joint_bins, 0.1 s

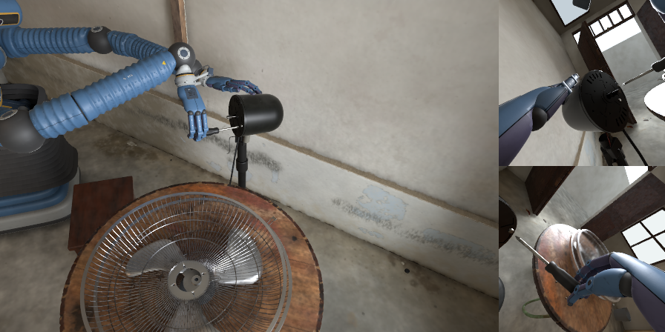R joints 153 52 -112 75 64 -110 87, 878 -625 864, -11 -12 -99, 16 -98 11, 20, tips 14 28 144, 25 63 143, 7 63 144, -10 52 137. L joints 127 -16 -94 36 85 -11 33, 1050 -469 807, 31 -66 -68, -67 36 -65, 18, tips 62 -120 84, 33 -153 119, -17 -153 126, -23 -142 126. Torso joints 12. Camera 765 -1476 1616, 23 65 -73, 96 -29 5

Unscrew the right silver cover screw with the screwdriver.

121 129 141 107 158 126 124 10 128 128 128 128 128 128 128 128 128 128 128 128 129 128 128 128 128 128 128 6 128 128 128 128 128 128 128 128 128 128 128 128 127
